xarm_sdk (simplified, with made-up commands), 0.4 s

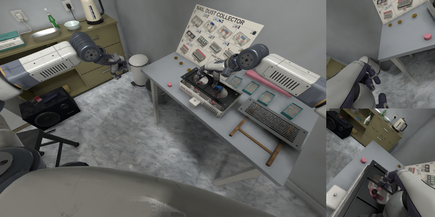R 627 -72 94, 5 6 -100, 58 81 8, 65, tips 15 8 124, 24 87 125, 6 88 125, -10 43 56, -22 42 51. L 557 342 103, 0 0 -100, -99 13 0, 11, tips 17 -29 106, 18 -66 108, 7 -43 74, -10 -40 66, -21 -40 59. Base. Head 14 54. Camera 121 18 521, 56 14 -81, 25 -97 0
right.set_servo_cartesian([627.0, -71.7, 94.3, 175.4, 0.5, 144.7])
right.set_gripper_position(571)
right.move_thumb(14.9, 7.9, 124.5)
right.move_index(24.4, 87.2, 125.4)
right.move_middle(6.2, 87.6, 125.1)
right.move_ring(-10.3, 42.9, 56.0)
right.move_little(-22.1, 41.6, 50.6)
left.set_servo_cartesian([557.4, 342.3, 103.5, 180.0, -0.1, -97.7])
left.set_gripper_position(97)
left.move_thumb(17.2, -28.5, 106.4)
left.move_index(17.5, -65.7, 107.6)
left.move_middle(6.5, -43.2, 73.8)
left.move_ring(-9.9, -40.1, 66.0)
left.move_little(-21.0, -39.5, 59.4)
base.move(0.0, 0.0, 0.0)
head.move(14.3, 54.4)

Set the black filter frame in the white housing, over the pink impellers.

right.set_servo_cartesian([627.3, -70.9, 91.7, 175.4, 0.6, 144.6])
right.set_gripper_position(443)
right.move_thumb(17.2, 44.0, 117.5)
right.move_index(22.1, 67.7, 123.4)
right.move_middle(6.3, 70.3, 122.1)
right.move_ring(-10.6, 42.4, 55.8)
right.move_little(-21.7, 41.5, 50.5)
left.set_servo_cartesian([557.3, 342.3, 103.5, 180.0, -0.1, -97.7])
left.move_thumb(17.4, -27.6, 106.2)
left.move_index(17.3, -66.1, 107.3)
left.move_middle(6.5, -43.2, 73.9)
left.move_ring(-10.0, -40.0, 65.6)
left.move_little(-21.5, -39.5, 58.7)
head.move(14.3, 54.3)
